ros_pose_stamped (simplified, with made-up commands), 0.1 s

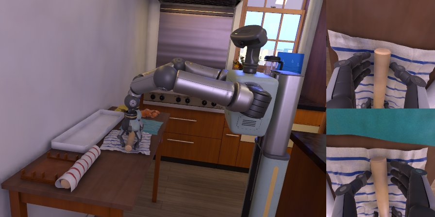R 630 -115 25, -1 0 -100, -99 -15 1, 46, tips 0 -32 145, 23 31 146, 0 31 147, -23 31 147. L 601 56 25, 1 0 -100, 99 15 0, 46, tips 0 32 145, 23 -32 147, 0 -31 147, -23 -31 147. Base. Camera 315 1155 545, 11 -96 -27, -99 -14 8
right_pose: {position: {x: 0.6298, y: -0.1152, z: 0.0249}, orientation: {x: 0.759, y: -0.651, z: -0.002, w: 0.002}}
right_gripper: {position: 0.0457}
right_thumb: {thumb_x: 0.0000, thumb_y: -0.0323, thumb_z: 0.1447}
right_index: {index_x: 0.0230, index_y: 0.0308, index_z: 0.1464}
right_middle: {middle_x: 0.0000, middle_y: 0.0311, middle_z: 0.1467}
right_ring: {ring_x: -0.0230, ring_y: 0.0313, ring_z: 0.1468}
left_pose: {position: {x: 0.6012, y: 0.0562, z: 0.0251}, orientation: {x: 0.653, y: 0.757, z: 0.000, w: 0.003}}
left_gripper: {position: 0.0461}
left_thumb: {thumb_x: 0.0000, thumb_y: 0.0324, thumb_z: 0.1448}
left_index: {index_x: 0.0230, index_y: -0.0317, index_z: 0.1468}
left_middle: {middle_x: 0.0000, middle_y: -0.0314, middle_z: 0.1467}
left_ring: {ring_x: -0.0230, ring_y: -0.0311, ring_z: 0.1467}
base: {forward: 0.0000, left: 0.0000, turn_left: 0.000}

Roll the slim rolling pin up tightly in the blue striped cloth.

right_pose: {position: {x: 0.6300, y: -0.1151, z: 0.0251}, orientation: {x: 0.759, y: -0.651, z: -0.002, w: 0.002}}
right_gripper: {position: 0.0493}
right_thumb: {thumb_x: 0.0000, thumb_y: -0.0345, thumb_z: 0.1447}
right_index: {index_x: 0.0230, index_y: 0.0323, index_z: 0.1463}
right_middle: {middle_x: 0.0000, middle_y: 0.0326, middle_z: 0.1466}
right_ring: {ring_x: -0.0230, ring_y: 0.0329, ring_z: 0.1467}
left_pose: {position: {x: 0.6013, y: 0.0560, z: 0.0251}, orientation: {x: 0.653, y: 0.757, z: 0.000, w: 0.003}}
left_gripper: {position: 0.0502}
left_thumb: {thumb_x: 0.0000, thumb_y: 0.0350, thumb_z: 0.1447}
left_index: {index_x: 0.0230, index_y: -0.0333, index_z: 0.1468}
left_middle: {middle_x: 0.0000, middle_y: -0.0330, middle_z: 0.1467}
left_ring: {ring_x: -0.0230, ring_y: -0.0326, ring_z: 0.1467}
base: {forward: -0.0001, left: 0.0000, turn_left: 0.000}
